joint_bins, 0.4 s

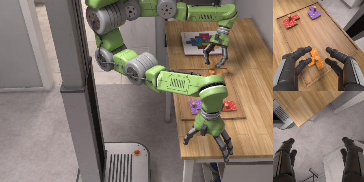R joints 46 3 81 26 56 -140 43, 427 -542 1068, 4 0 -100, 83 -56 3, 126, tips 18 -74 147, 18 74 147, -18 74 147, -18 -74 147. L joints -1 25 54 10 80 -133 22, 553 64 991, -30 -49 -82, -85 53 0, 37, tips 18 27 146, 18 -27 147, -18 -27 147, -18 27 146. Torso joints 810. Base. Camera 231 -1286 1923, -4 78 -63, 100 1 -4

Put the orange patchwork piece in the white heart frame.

128 128 128 128 128 128 128 255 128 128 128 128 128 128 128 128 128 128 128 128 124 137 114 128 125 129 120 75 128 128 128 128 128 128 128 128 128 128 128 128 128 128 128 128
